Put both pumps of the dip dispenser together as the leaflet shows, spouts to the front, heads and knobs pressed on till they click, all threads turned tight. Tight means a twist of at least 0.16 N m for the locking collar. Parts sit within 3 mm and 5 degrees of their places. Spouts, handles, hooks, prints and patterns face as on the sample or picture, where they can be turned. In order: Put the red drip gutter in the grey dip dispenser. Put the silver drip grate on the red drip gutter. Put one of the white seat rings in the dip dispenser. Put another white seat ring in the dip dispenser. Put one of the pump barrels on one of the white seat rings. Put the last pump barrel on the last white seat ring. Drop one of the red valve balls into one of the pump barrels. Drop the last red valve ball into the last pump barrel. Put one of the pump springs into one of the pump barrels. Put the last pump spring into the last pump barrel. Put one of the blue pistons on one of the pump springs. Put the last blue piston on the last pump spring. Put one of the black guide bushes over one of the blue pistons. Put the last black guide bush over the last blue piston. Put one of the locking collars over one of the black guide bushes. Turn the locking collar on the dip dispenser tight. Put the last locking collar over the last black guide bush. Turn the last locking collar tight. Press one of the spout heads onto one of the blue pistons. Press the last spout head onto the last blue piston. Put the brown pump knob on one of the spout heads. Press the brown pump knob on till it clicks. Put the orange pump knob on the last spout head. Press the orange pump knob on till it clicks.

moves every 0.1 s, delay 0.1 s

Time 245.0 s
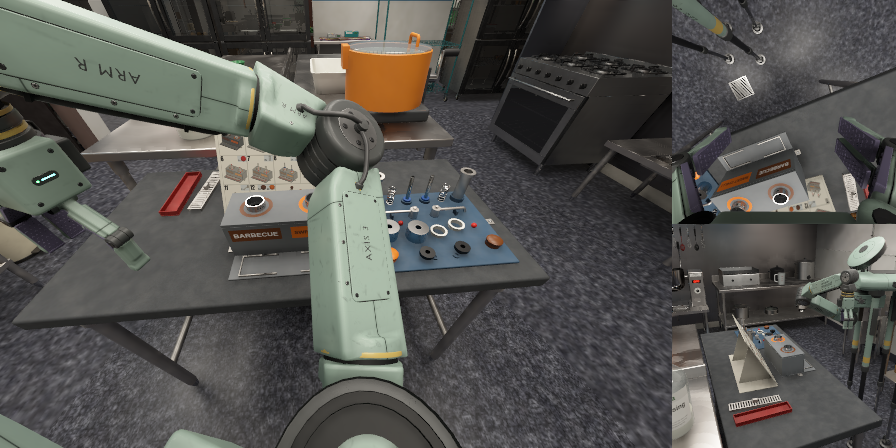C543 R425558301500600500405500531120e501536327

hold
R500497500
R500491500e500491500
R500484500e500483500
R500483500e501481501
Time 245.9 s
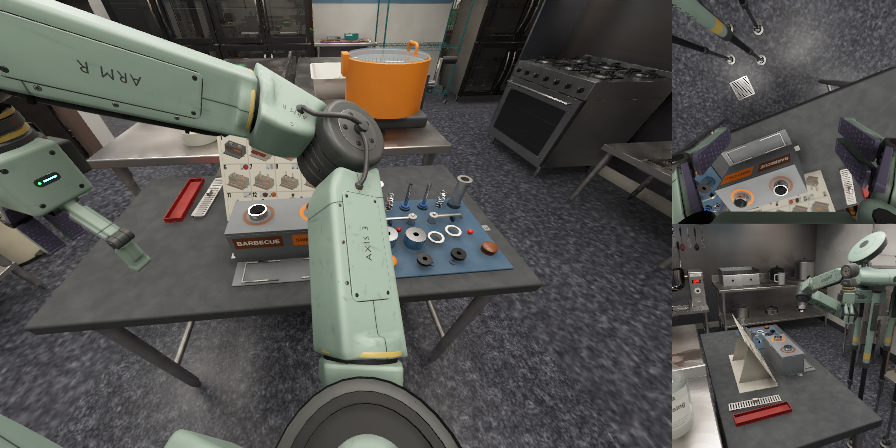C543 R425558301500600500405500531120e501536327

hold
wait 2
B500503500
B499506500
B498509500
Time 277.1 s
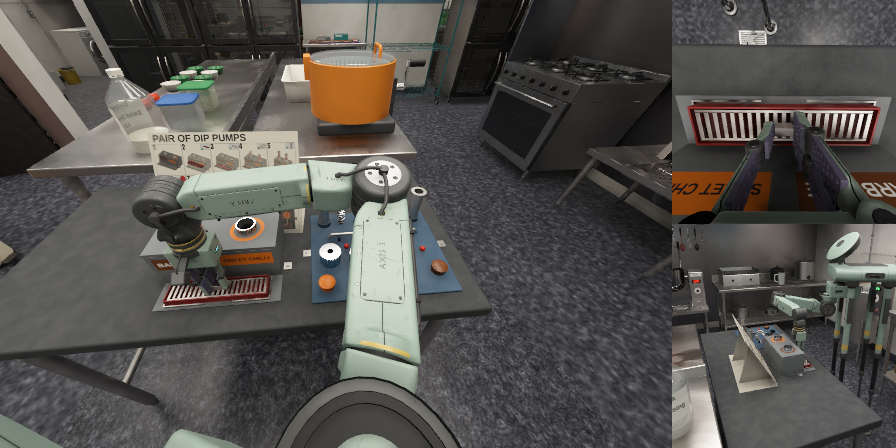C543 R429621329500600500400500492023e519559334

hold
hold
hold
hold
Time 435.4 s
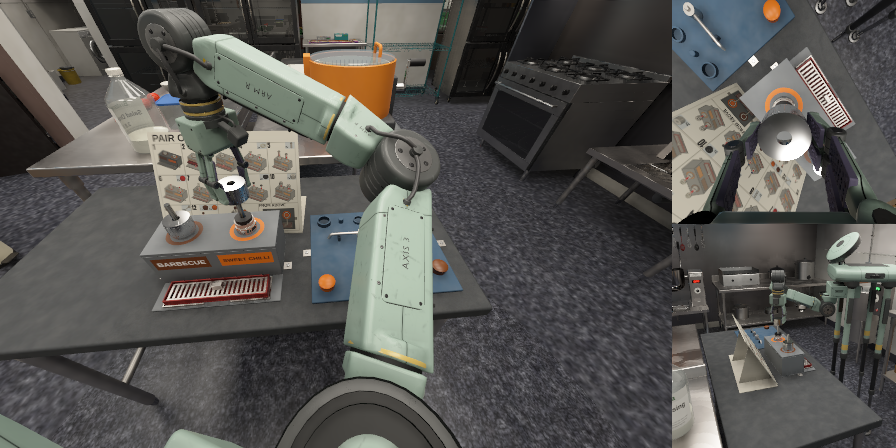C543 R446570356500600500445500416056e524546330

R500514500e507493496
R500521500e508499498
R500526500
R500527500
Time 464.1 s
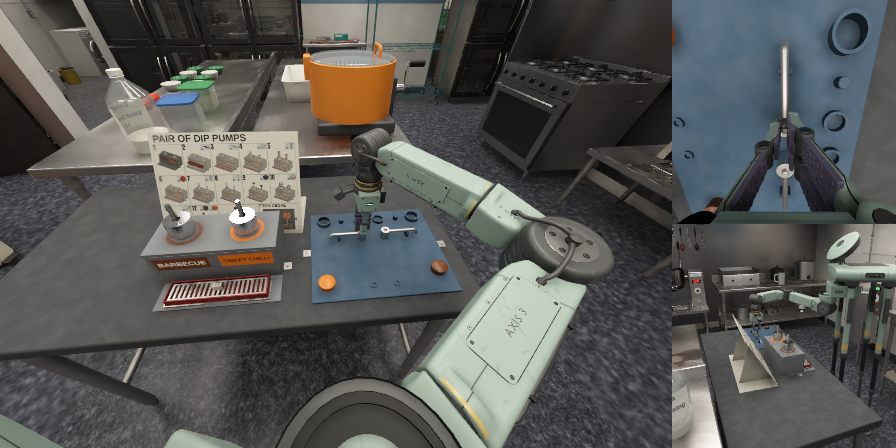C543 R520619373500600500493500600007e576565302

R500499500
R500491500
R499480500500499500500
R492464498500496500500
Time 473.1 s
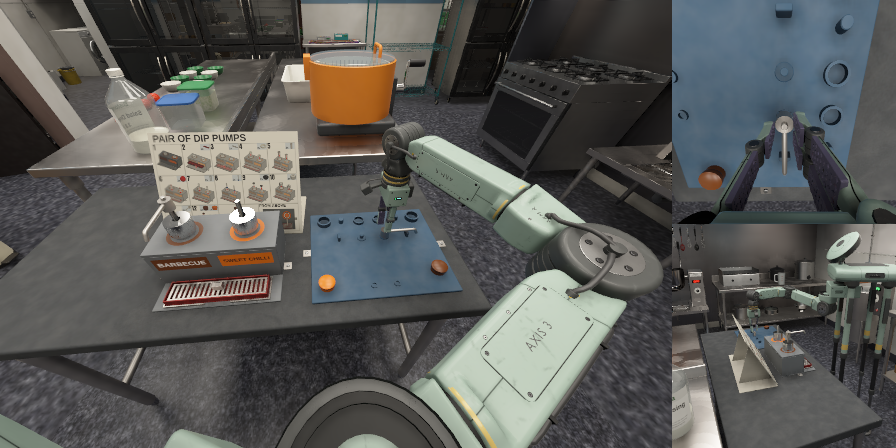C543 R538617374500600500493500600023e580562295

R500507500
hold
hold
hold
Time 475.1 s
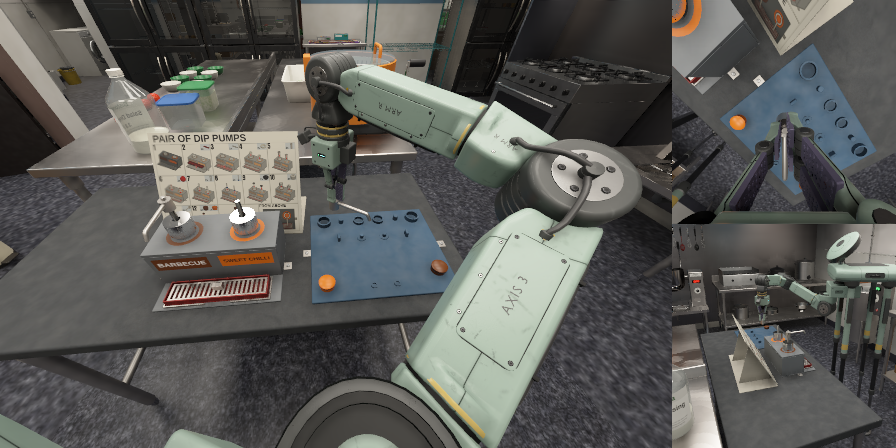C543 R494581365500600500562500578006e560538307

R442473488500528500500e464490522
R442475488500528500500e461491521
R440476487500529500500e457490520
R440478487500530500500e454492519
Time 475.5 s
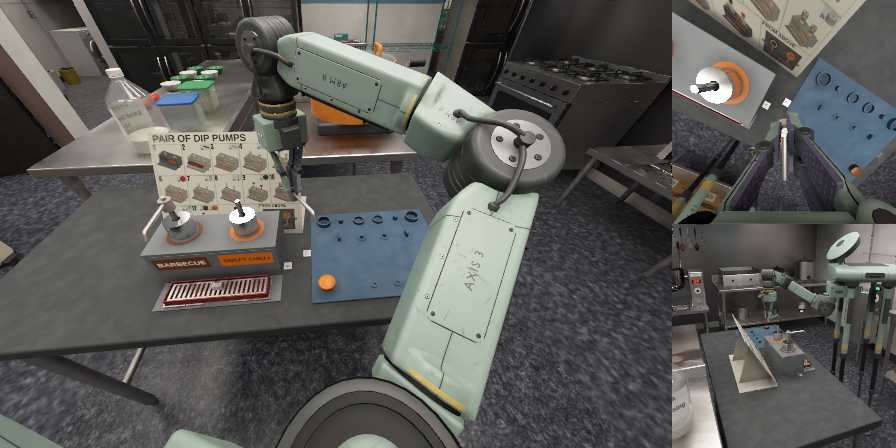C543 R466569360501600500591499542006e543534316

R445481489500528501500e457493515
R449485489500525501500e459492510
R463494492500518500500e470499509
R476502495501512500500e482508510
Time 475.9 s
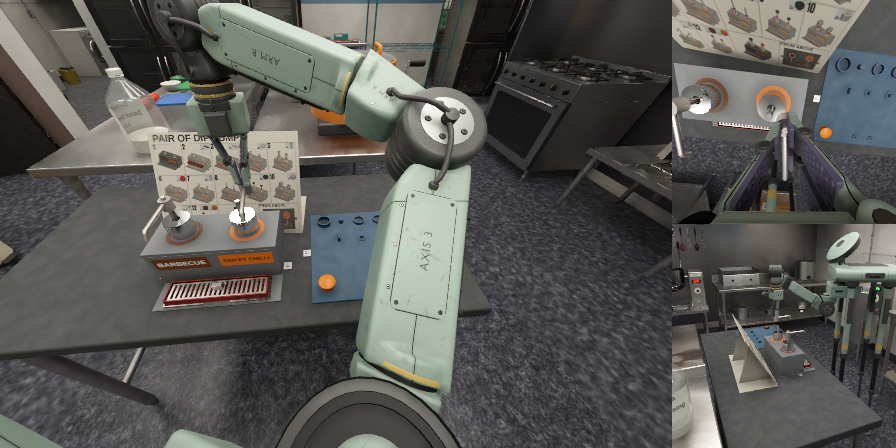C543 R448564356501600500599499514006e526531321

R489507498
R497509499500502501500
R500506500
hold
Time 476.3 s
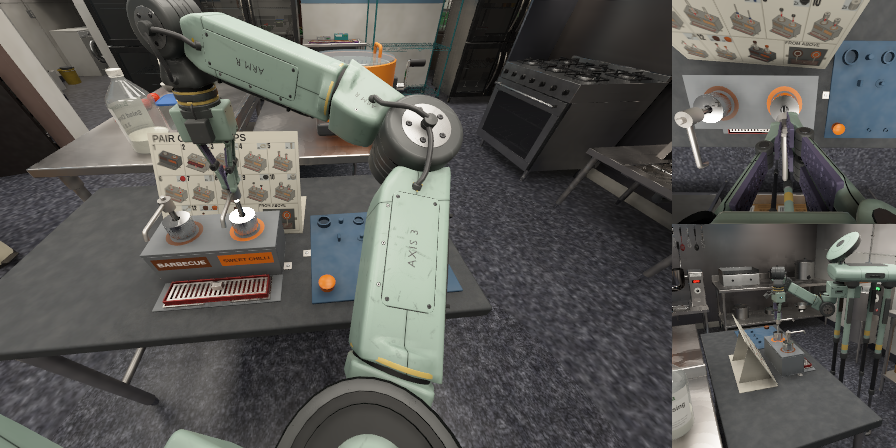C543 R445567355500600500600500508006e525534323

hold
hold
R500503500
R500507500500501500500
R500508500
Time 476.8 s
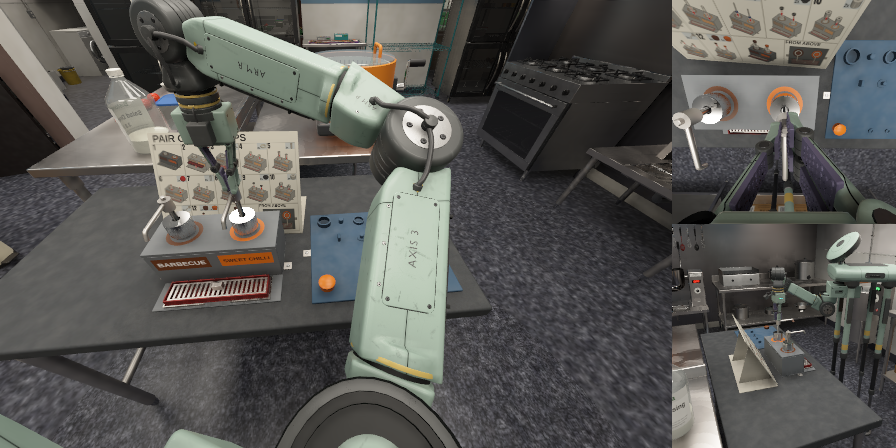C543 R445569356500600500600500508006e525534324

R500507500
hold
hold
hold
R500505500
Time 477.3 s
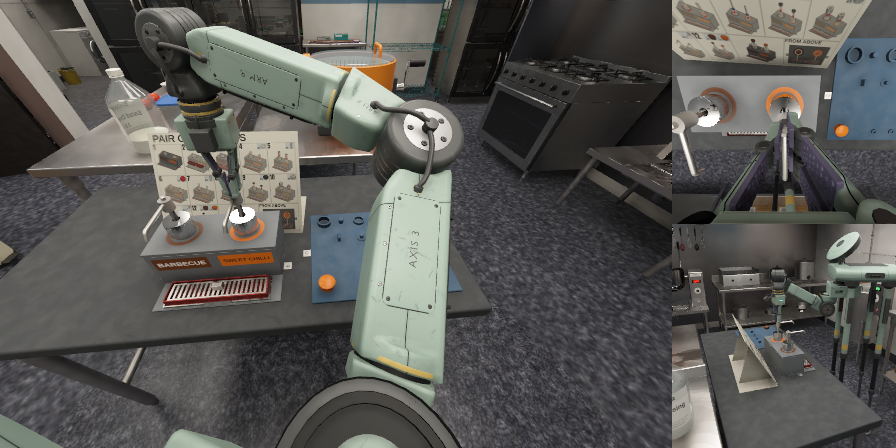C543 R445570356500600500600500508006e526535324

R500509500
R501512501
R500514501
R500517501
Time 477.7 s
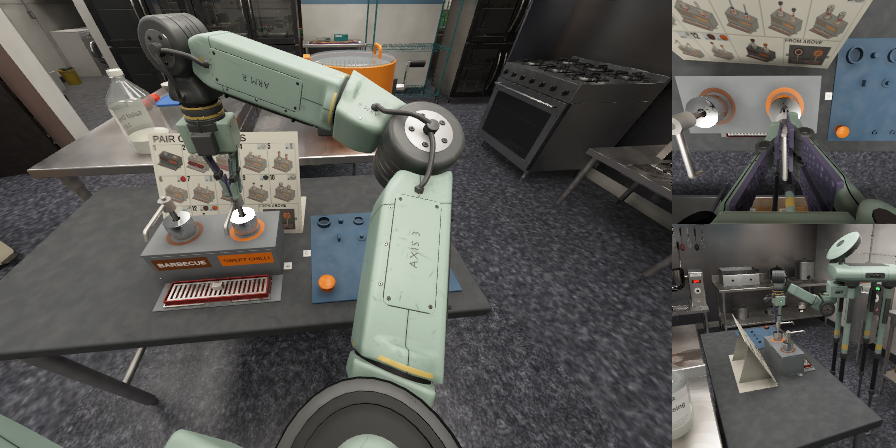C543 R445573356499600501600501507006e527536325

R500516501
R500517501
hold
hold
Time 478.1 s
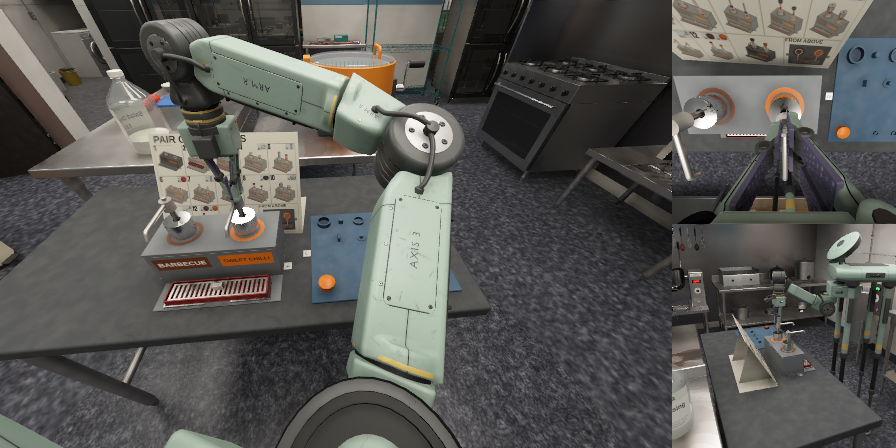C543 R445573356499600501600500507006e526536325

R500512502
R500508502
R500504502
R500501501499500500513
R500500500
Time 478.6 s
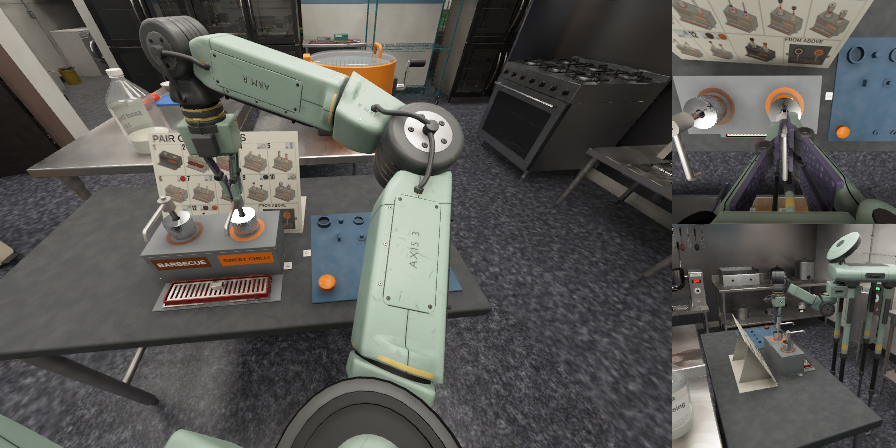C543 R445572356500600500600500507006e526536324

hold
hold
R500500500
R500493500
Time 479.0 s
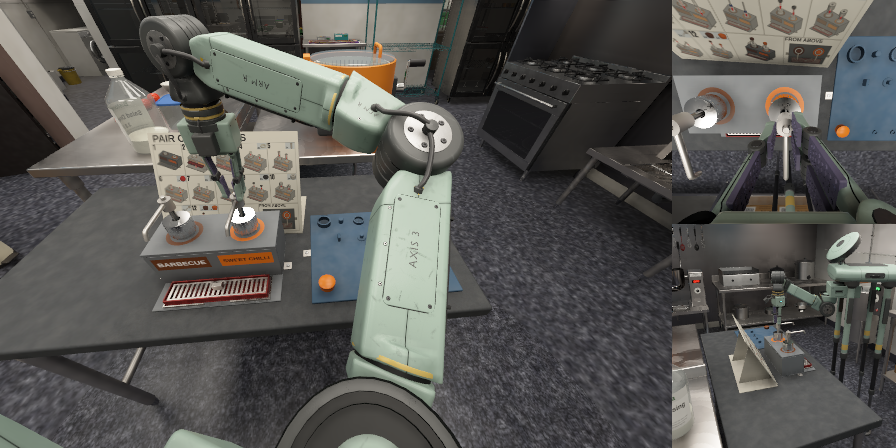C543 R445572356500600500600500507019e526536324

R503485500500499500500
R516482499501494500500
R533486498500488500538
R549496496500482500500e540510491
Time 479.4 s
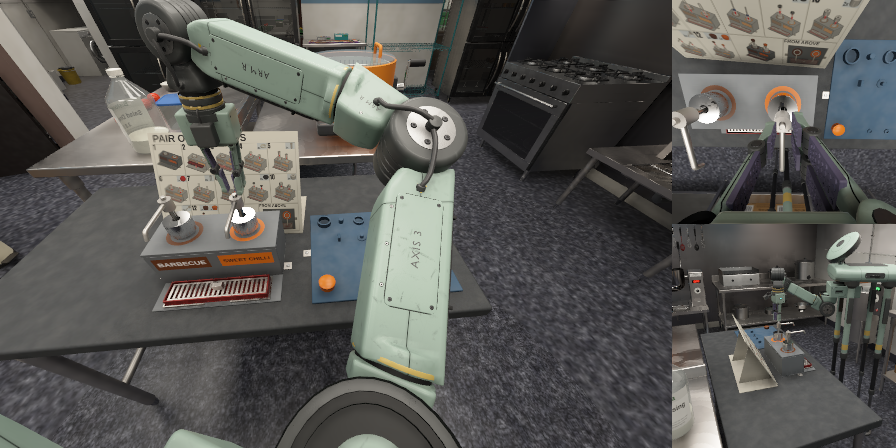C543 R450567355500600500599500513019e531534322

R559506495500479499500e550519489
R564512495500477499500
R564515494499477499500e553518478
R563518494499477500500e552513470
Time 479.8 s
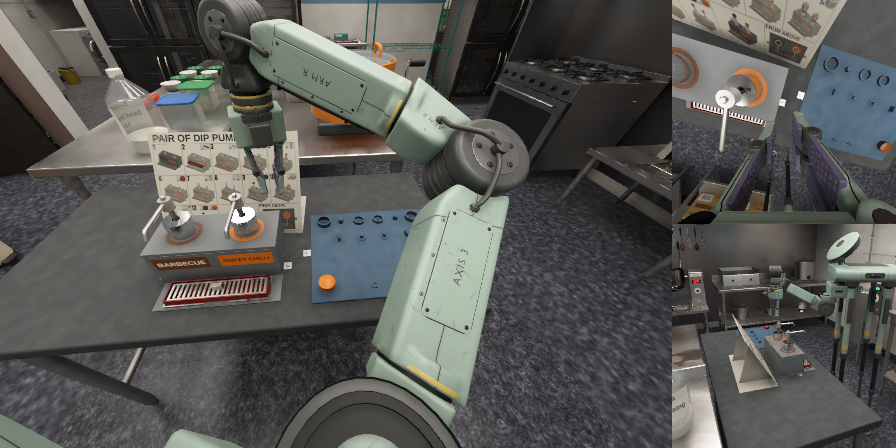C543 R474569353500600501591500543019e552542315

R563519495500477500500e549507463
R563521495500477499500e546507459
R562522494499477499500e541508459
R561523494499477499500e537506456
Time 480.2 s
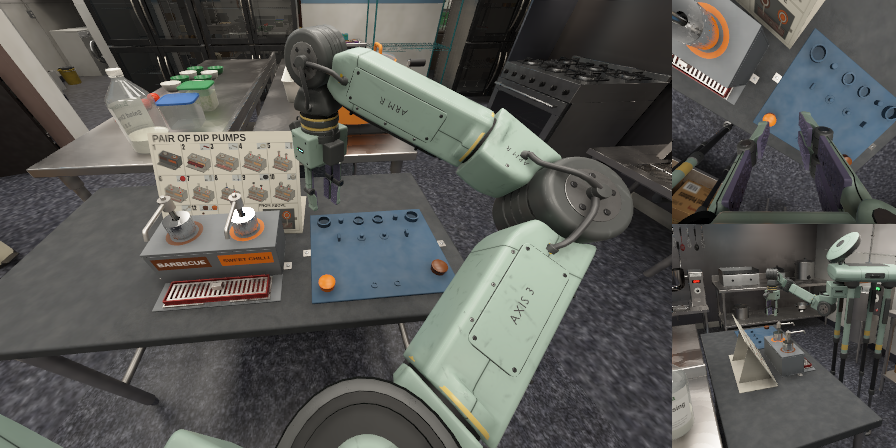C543 R503578350500600500569500572050e572546298

R562523495500478499500e533508456
R559524495500478500500e527508457
R559525495500478500500e524511458
R559527495500478499500e520509459
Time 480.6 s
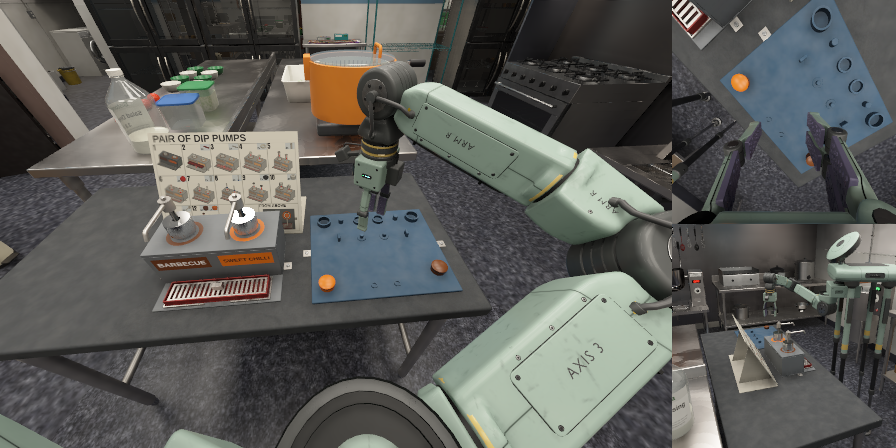C543 R526587348499600500546500589057e585550279

R558527495500479499500e518516464
R557528495500479499500e513510466
R556530495500479499500e511510467
R553532495500480499500e510517473
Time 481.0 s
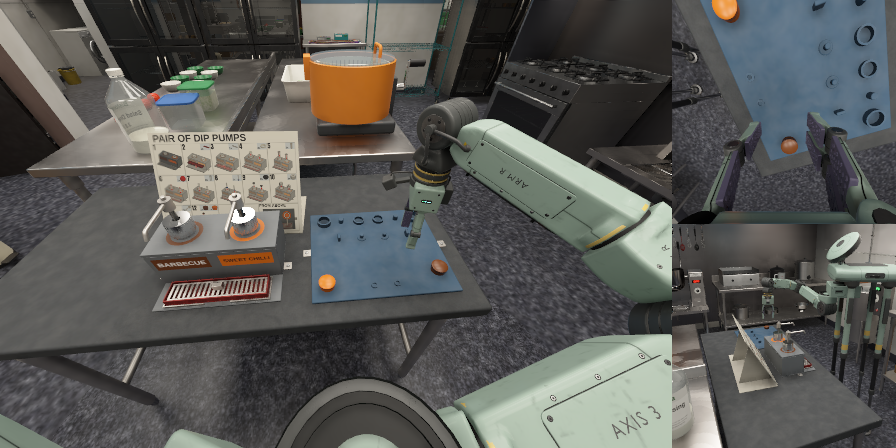C543 R553601345500600500513500599057e591555264

R549533496500482500500
R536531497500487500500
R521526498500492499500
R508519500500496499500
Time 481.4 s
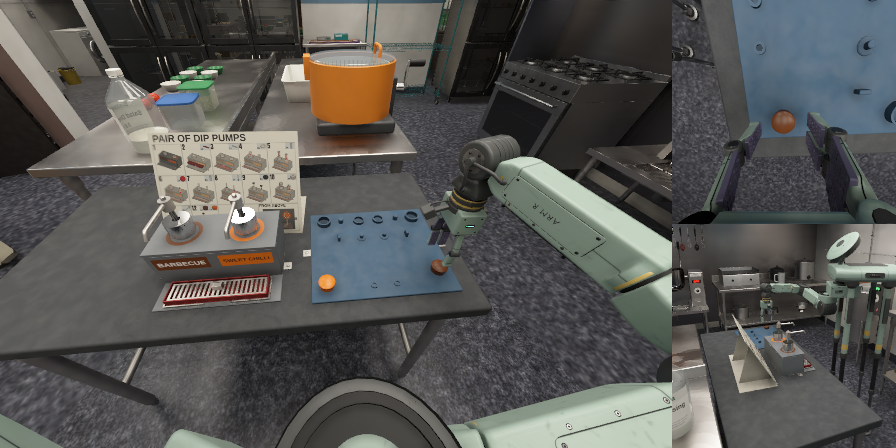C543 R569614343500600500493500600057e594564257

R502513500
R500507500
hold
hold
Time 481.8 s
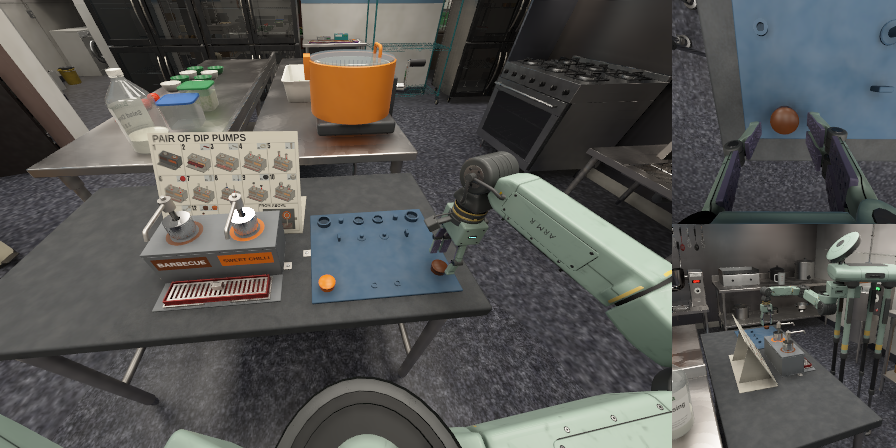C543 R570617343500600500492500600057e594566257

hold
R499504500
R499509500
R499513500
R499513500
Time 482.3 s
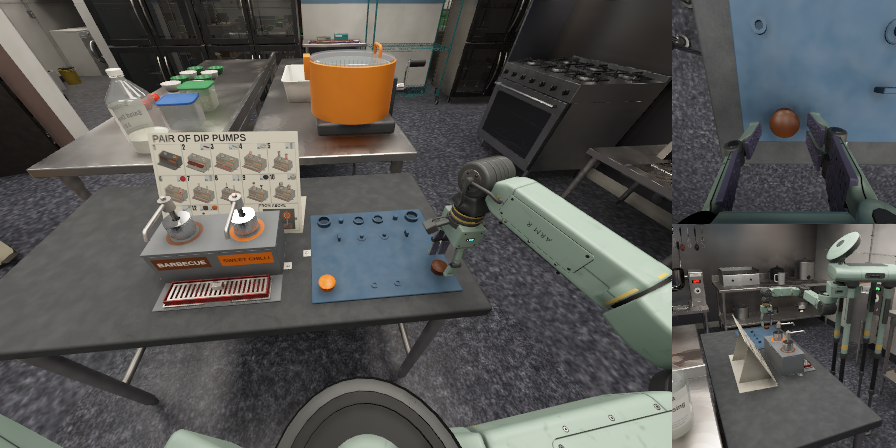C543 R569620343500600500492500600057e594567257

R500511500
R500508500500500500475
hold
hold
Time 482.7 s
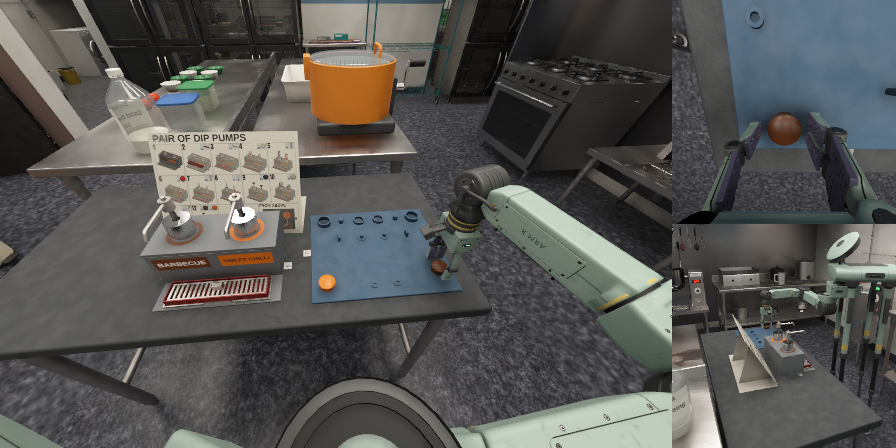C543 R569624343500600500492500600053e594569257

hold
hold
hold
hold
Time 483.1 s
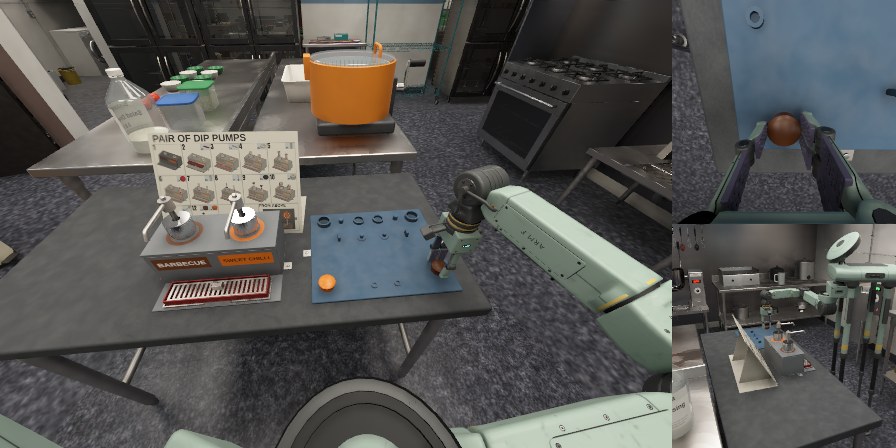C543 R569624343500600500492500600040e594569257

hold
R500500500500500500490
hold
R500499500
